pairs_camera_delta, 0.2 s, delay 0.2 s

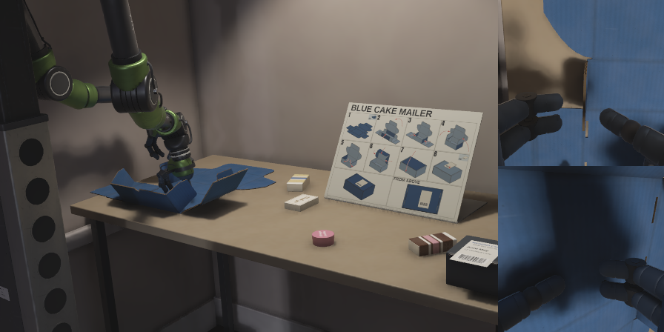R -238 92 2107, -27 77 58, -74 -55 39, 31, tips 0 -24 127, 12 25 130, -12 25 130. L -281 -23 2251, 17 91 38, 73 14 -67, 34, tips 0 26 129, 12 -25 130, -12 -25 130. Base. Camera 1423, -7 -96 -26

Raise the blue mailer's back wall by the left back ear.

R: position x=-1 y=+13 z=+0 rotation rx=+0.3 ry=-0.4 rz=+0.9 grip=+22 thumb thumb_x=+0 thumb_y=-21 thumb_z=+8 index index_x=+0 index_y=+0 index_z=+0 middle middle_x=+0 middle_y=+0 middle_z=+0 | L: position x=+0 y=+4 z=+3 rotation rx=-1.7 ry=-3.5 rz=-0.9 grip=+1 thumb thumb_x=+0 thumb_y=+0 thumb_z=+0 index index_x=+0 index_y=+0 index_z=+0 middle middle_x=+0 middle_y=+0 middle_z=+0 | base forward=+0 left=+0 turn_left=+0.0
